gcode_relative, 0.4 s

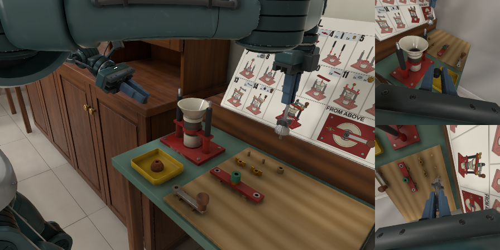R 575 -371 223, 0 -2 -100, 99 -14 0, 7. L 386 -40 179, 28 -86 -42, -95 -32 1, 17. Base. Camera -46 -604 466, 66 59 -47, 68 -73 3

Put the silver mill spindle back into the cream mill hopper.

T1 G91 G1 X-14.8 Y77.9 Z47.2 A0.3 B-0.3 C2.4 S0.0
T2 G91 G1 X0.0 Y0.0 Z0.0 A0.0 B0.0 C0.0 S0.3
